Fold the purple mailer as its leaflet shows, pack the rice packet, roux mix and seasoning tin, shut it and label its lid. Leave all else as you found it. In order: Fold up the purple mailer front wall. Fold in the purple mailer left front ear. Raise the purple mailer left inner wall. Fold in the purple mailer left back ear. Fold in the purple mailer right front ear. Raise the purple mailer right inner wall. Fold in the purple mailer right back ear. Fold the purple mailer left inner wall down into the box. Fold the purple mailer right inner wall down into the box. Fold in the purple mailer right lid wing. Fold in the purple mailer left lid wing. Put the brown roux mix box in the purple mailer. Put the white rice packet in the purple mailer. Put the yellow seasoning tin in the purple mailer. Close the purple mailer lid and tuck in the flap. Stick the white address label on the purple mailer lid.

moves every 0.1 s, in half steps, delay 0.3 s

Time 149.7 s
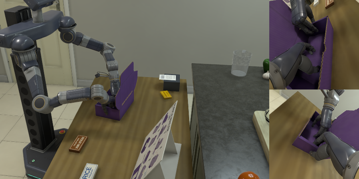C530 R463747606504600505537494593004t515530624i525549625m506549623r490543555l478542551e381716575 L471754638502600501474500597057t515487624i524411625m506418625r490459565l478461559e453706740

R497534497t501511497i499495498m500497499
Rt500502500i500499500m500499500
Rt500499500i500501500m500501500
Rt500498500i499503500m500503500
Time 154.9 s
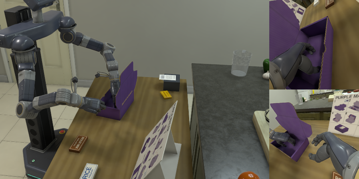C530 R452721579510573567599500485037t515521624i524573625m506572625r490540567l479539559e359723573 L471754638502600501474500597058t515489624i523413625m506418625r490459565l478461559e453706740

R537498500514514498500e510500503
R555498501520520496500e514502507
R564498502521526494500e518508512
R566498503521526493500
R562498509520524492500
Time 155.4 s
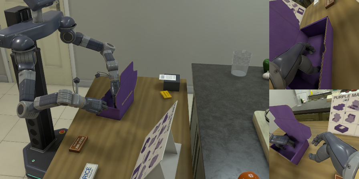C530 R456720579514570571598500480037t515521624i524573625m506572625r490540567l479539559e360723574 L471754638502600501474500597058t515489624i523413625m506418625r490459565l478461559e453706740

R547498524515518494500
R529500538507512497500
R507500543
R488502539
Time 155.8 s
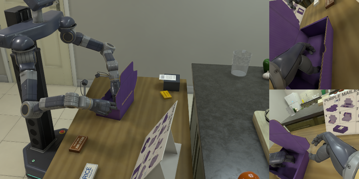C530 R470719580530556577593500463037t515521624i524573625m506572625r490540567l479539559e365725577 L471754638502600501474500597058t515489624i523413625m506418625r490459565l478461559e453706740

R472506531
R459508527
R454512536
R459514547500500500500
